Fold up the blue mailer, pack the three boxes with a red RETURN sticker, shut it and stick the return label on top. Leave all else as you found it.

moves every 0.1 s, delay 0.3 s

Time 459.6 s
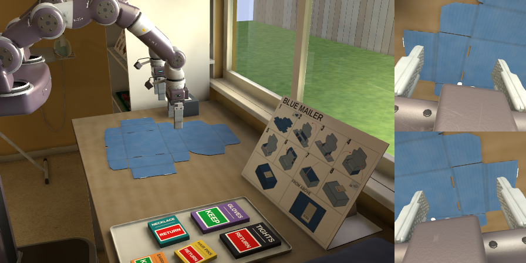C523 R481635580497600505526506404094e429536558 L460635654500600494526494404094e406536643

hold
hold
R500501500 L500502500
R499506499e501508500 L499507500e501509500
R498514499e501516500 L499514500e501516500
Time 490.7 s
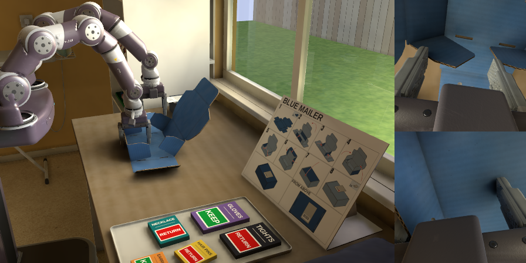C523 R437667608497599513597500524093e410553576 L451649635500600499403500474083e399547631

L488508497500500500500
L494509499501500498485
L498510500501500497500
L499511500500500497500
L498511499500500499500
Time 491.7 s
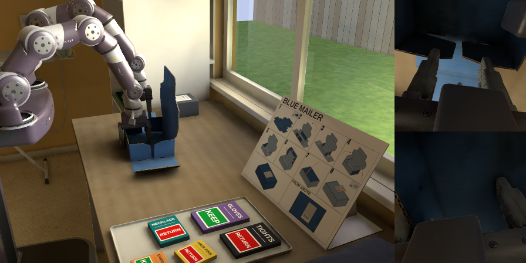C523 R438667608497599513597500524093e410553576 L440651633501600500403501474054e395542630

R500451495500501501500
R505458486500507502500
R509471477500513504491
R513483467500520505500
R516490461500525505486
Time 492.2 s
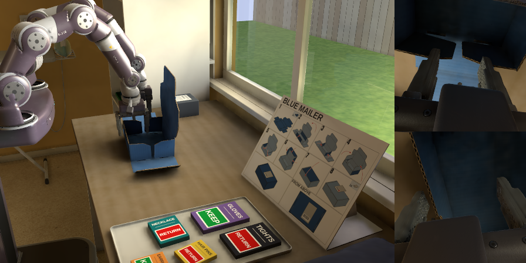C523 R437650606497599514597499525094e404539570 L440651633501600500403501474054e394542629

R517494459500526506500
R517494459500526506486
R517496458499526505500
R518498458499526505486
R519500457499526505500
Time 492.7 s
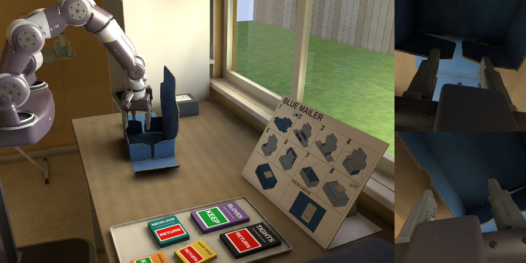C523 R445643588494598517599509485059e408534557 L440651633501600500403501474054e394542630

R519502456499527505487
R519502456499527505500
R519503456499526505487
R520503456499526505500
R519505456499526505490
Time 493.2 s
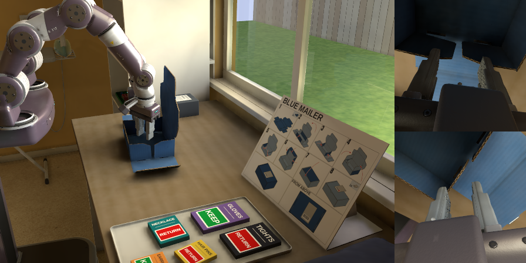C523 R455643565493598519579517441031e414536543 L440651633501600500403501474054e394542629

R518512457500525505500
R517521458500523504495
R514530465499518504500
R509535477500513503500
R503535494502507502500
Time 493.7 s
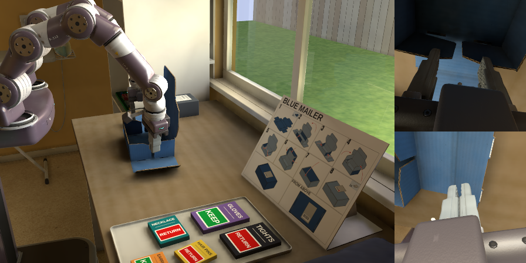C523 R466647542493597523542524412000e422544529 L440651633501600500403501474054e394542629

R498531509505503501500
R495520522510501502500
R492509529513500503500
R492501530512500503500
R491497528509500502500
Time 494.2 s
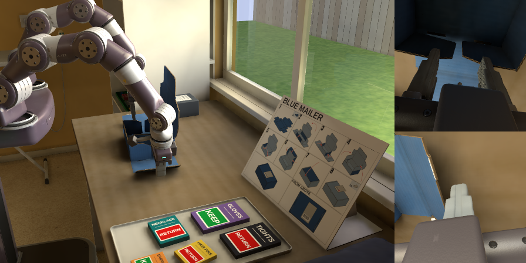C523 R468664537491595530525531408000e429558525 L440651632501600500403501474054e394542629

R492492525
R493485519498499500500
R495479515493499499500
R496473513489500497510
R496470514484500496500
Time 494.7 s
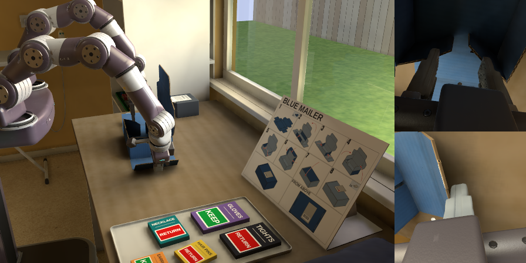C523 R465662549489589544524545414000e428556529 L440652632500600500403500474055e395542629

R495470519482500496540
R493477527487500497537 L498508502
R491486534494500498529
R491496535501499500500
R491503534506499502500
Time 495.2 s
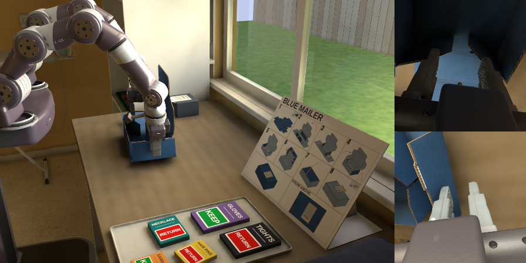C523 R462648558495598521526522406046e418540542 L440652632500600500403500474055e395542629

R491508530508500503500
R493511525507500502493
R496515517504499499500e507507507 Le502505500
R500518511501499494495
R505519507499500487500
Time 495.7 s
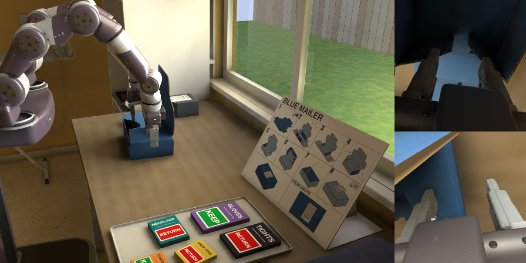C523 R458648575493596526526527407067e418541549 L440652632501600499403500474055e395542629

R509516504497501480494
R511514501495502477500
R512519497493504477490
R514522494491505478500
R503502499500500502500 L503502499500500501500
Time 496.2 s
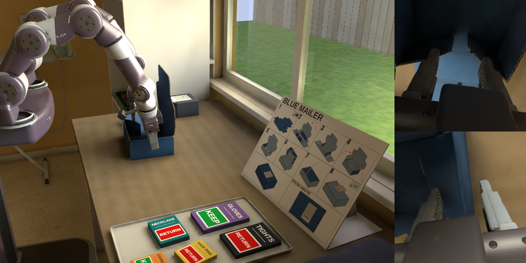C523 R459654580514595528531522408053e414542553 L440652632501600499404501474054e395543630

R498503500502497511503
hold
hold
hold
L497506501500500500504
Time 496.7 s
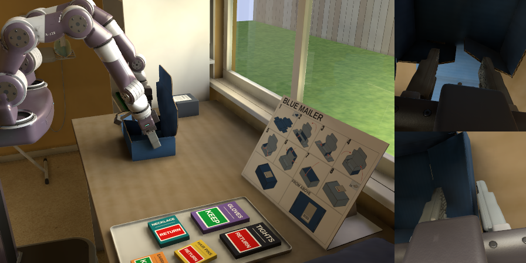C523 R461654581523593528532520407049e412542553 L441651632500600499404500473055e395542630

R500500500499501500500 L498509500
R501501501497501499500 L498510500
R502500503495501498497
R503499504495501498497
R503499504495501498500
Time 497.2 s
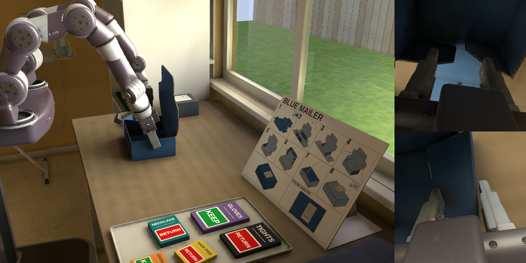C523 R460654581524593526531518407049e412541554 L441651632502600499404501473058e395543630

R504497505494501497497
R503498505495500497500
R501499504497500498500
hold
hold
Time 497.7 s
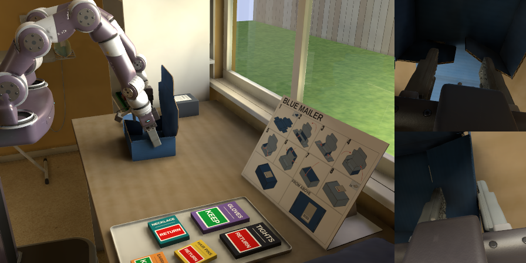C523 R461653583529594516530507405045e415538560 L441651632501600499404501473057e395543629

hold
R502500502500500499500
R503502502500500497500 L498510501
R503505501500500495500
R502506501501500494500
R502506500501500495500
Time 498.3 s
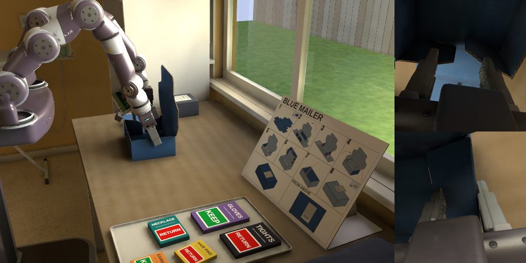C523 R462654583531594515530505405045e415538561 L441651632501600499404501473057e395543630

R502506500500500495497
R503507500500501494500
R503506500500501494493
R503505499499501495500
R503506500499501495500
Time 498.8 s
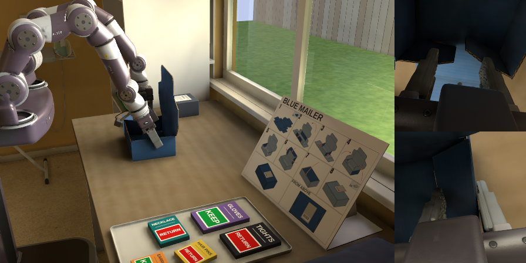C523 R463656583540590515530503405042e410544560 L441651632501600499404501473057e395543630

R503507500499501495500
R503505499500501495496
R504504497500500496493
R504504497500500497500
R505505496500500497500
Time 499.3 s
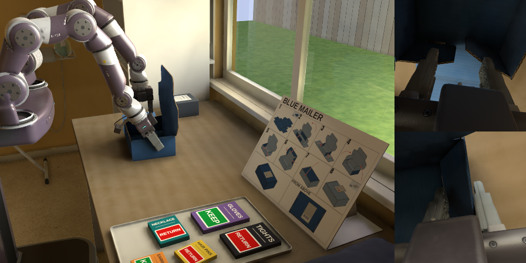C523 R464659582550586514528499404034e409547561 L441651632502600499404501473057e395543630

R506505495500500497500
R506504495500500497493
hold
hold
R503501498
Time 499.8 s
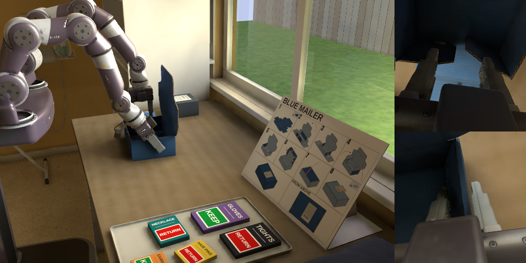C523 R466660581554583516529499404025e410550559 L441651632502600499404501473057e395543630

hold
hold
hold
hold
hold
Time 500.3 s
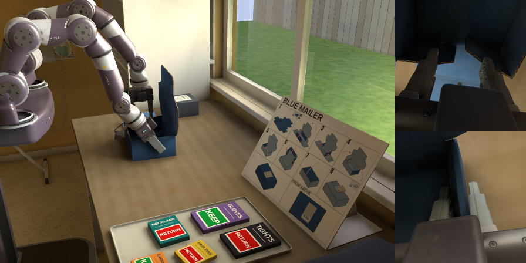C523 R466661581555582516529499404024e410550559 L441651632502600499404501473057e395543630

hold
hold
R503501499500501499476
hold
hold
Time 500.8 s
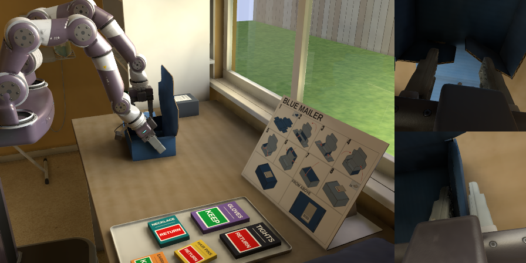C523 R466661580555582516529499404024e410550559 L441651632502600499404501473057e395543630

hold
hold
hold
hold
R502503501499499500508
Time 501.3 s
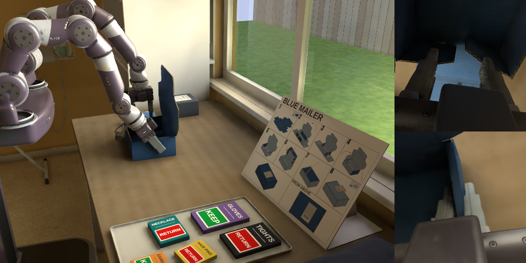C523 R467661580555582516528500404014e410550559 L441651632502600499404501473058e395543630

R502506501
R501509500499500500508
R501512500
R501513500499500500508
R500514500
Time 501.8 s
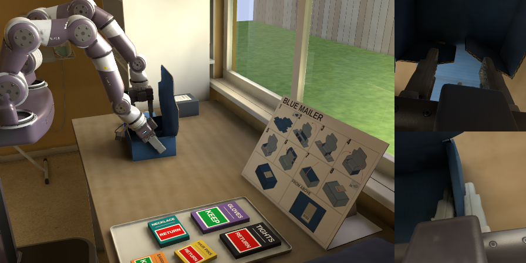C523 R467661580555582516529500404015e410551559 L441651632502600499404501473058e395543630

R501516500
R501518500
hold
R502515500500499498508
R502515500
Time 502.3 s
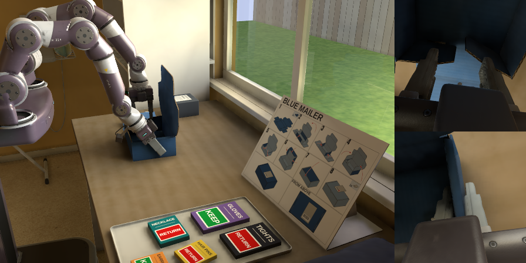C523 R467664580554583515528499404016e412553560 L441651632502600499404502473058e395543630

hold
hold
R502508500500499497492
R502501500500499497510
R502494501500499497508
R502490501500499497474
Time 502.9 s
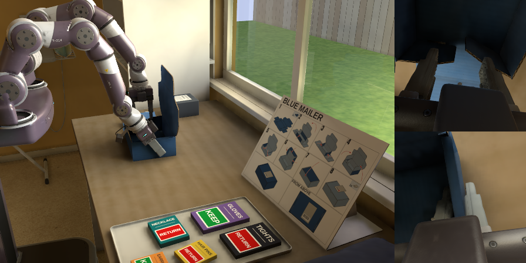C523 R466664580553583515527499404016e412553560 L441651632502600499404501473058e395543630

R502492501
hold
hold
hold
hold
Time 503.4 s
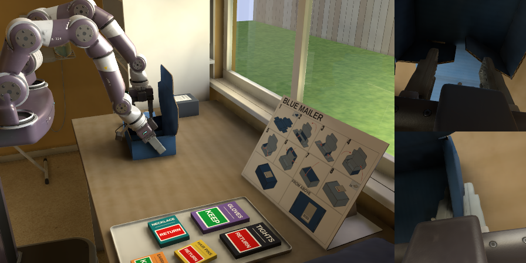C523 R467662580554583514528499404013e410550560 L441651632501600499404501473058e395543630

R501500501501499498508
R501503501
R501506501
R500508500
R500509500
R500513500
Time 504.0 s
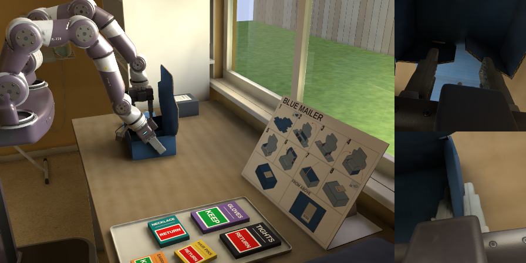C523 R467663580555582516528499404013e411552560 L441651632501600499404501473058e395543630

R500516500499500500508
R500519500
hold
hold
R501515500
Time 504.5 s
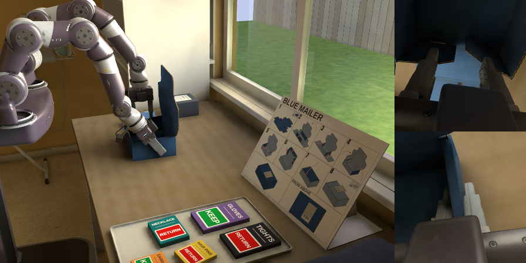C523 R467664580554583515528499404014e412553560 L441651632502600499404501473058e395543630

hold
hold
R501511500 L495497506500499501497
R501507500 L493485511500495502489
R501505500 L493481516500488501500
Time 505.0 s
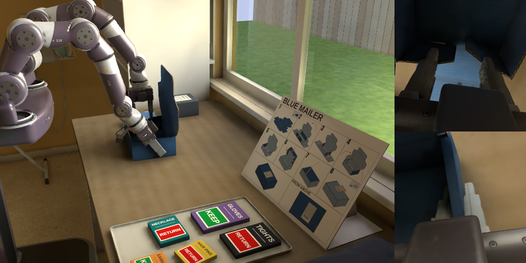C523 R467664580554583515528499404014e412553560 L441651632502600499404502473058e395543630

L490485518498482501479
R501504501 L487491518497477502500
L487494519496475503491
L487495519496475503500
L488496520496475502493
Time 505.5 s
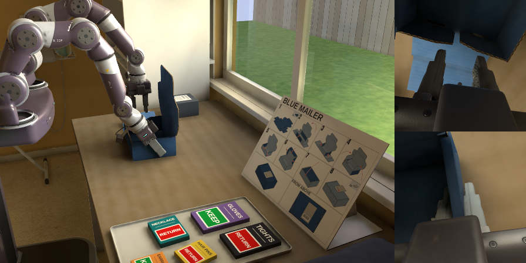C523 R467664580553583515529499404014e411553560 L437645639500600497411498454038e390537634

L491499520496474502500
L494501521496474502492
L496502521496475503500
L497503521496475503494
L497503521497475502500
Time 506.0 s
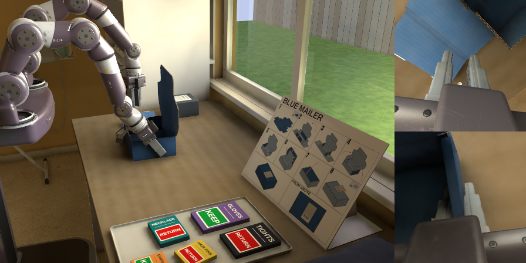C523 R467664580554583515529499404014e411553560 L431643649499599488443490418014e387536643

L497502521497475502493
L497502521496475502500
L498502520496477502500
L499502513498485501500
L499501504
